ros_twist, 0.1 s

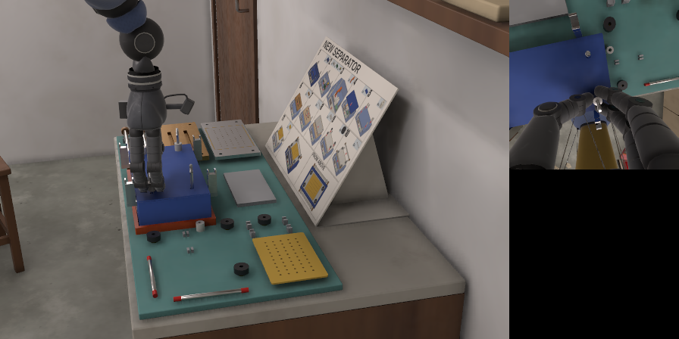R 589 -76 101, -1 -5 -100, -21 -98 5, 0, tips 0 -12 176, 15 9 177, -15 12 178. Base. Camera 577 -1286 650, 15 90 -41, 98 -18 -2

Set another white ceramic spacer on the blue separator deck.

twist: {linear: {x: 0.000, y: 0.000, z: 0.000}, angular: {x: 0.00, y: 0.00, z: 0.00}}
gripper: {position: 0.000}
thumb: {thumb_x: 0.000, thumb_y: 0.000, thumb_z: 0.000}
index: {index_x: 0.000, index_y: 0.000, index_z: 0.000}
middle: {middle_x: 0.000, middle_y: 0.000, middle_z: 0.000}
cmd_vel: {linear: {x: 0.000, y: 0.000}, angular: {z: 0.00}}
